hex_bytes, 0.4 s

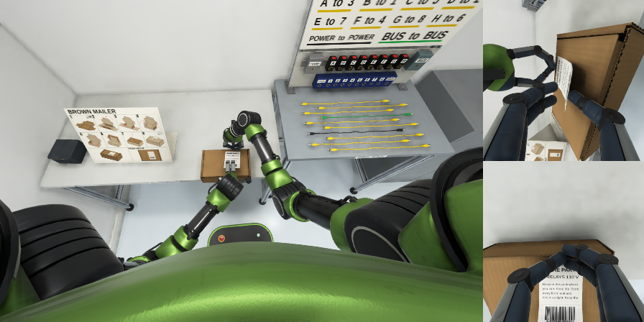R -40 812 455, 0 100 3, 100 0 8, 0, tips 0 -4 140, 12 6 143, -12 7 141. L -49 782 334, -5 53 85, 3 85 -53, 15, tips 0 15 144, 12 -17 147, -12 -17 146. Base. Camera 1678, 0 91 42, 100 0 0

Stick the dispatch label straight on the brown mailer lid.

800800800800800800D6C8006EE8758008AB84D8008EA860800800800800800800E43800813800800800800800800800800800800
